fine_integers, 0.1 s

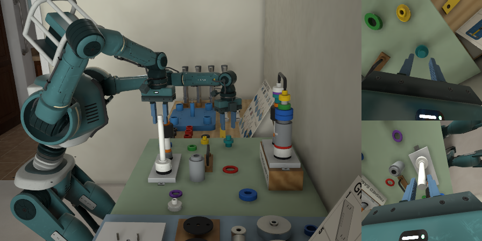R 375 -62 217, 0 1 -100, -99 17 0, 28. L 620 236 93, 0 0 -100, 87 50 0, 40. Base. Camera 577 -1297 596, -10 95 -29, 99 9 -5
37489,-6179,21688,-20196,23912,108,2818,61980,23601,9254,-15665,-27175,-16,3984,0,0,0

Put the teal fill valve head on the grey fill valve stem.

37470,-6085,21888,-24428,19475,71,2818,62002,23620,9244,-15666,-27174,-18,3984,-19,13,0
